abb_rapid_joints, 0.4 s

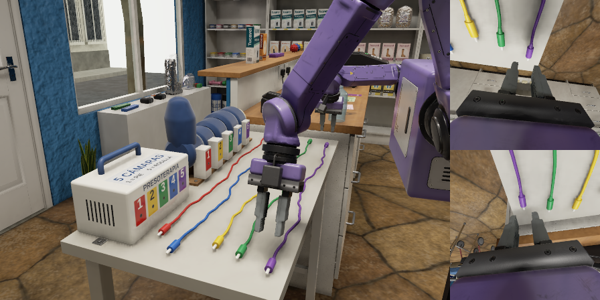R joints 88 113 91 136 31 120 -106, 302 -493 84, -1 -34 -94, 100 -4 0, 28. L joints 164 4 5 135 -34 -44 137, 374 296 83, 4 34 -94, -99 12 0, 28. Torso joints 669. Base. Camera 276 877 428, 29 -90 -32, -95 -30 0
T_ROB_R: MoveAbsJ [88.0,112.7,90.7,135.6,30.7,119.7,-106.3], vmax, fine, tool0;
T_ROB_R: g_MoveTo 27.8;
T_ROB_L: MoveAbsJ [164.0,4.3,5.4,134.9,-34.1,-43.6,136.8], vmax, fine, tool0;
T_ROB_L: g_MoveTo 27.9;
Set_torso [668.6];
Set_base [0.0,0.0,0.0];

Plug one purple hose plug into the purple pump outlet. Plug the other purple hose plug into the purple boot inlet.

T_ROB_R: MoveAbsJ [87.7,113.0,85.7,136.0,29.8,115.7,-100.4], vmax, fine, tool0;
T_ROB_L: MoveAbsJ [159.6,1.3,4.6,135.4,-36.5,-37.9,140.0], vmax, fine, tool0;
Set_base [-0.1,0.0,0.0];
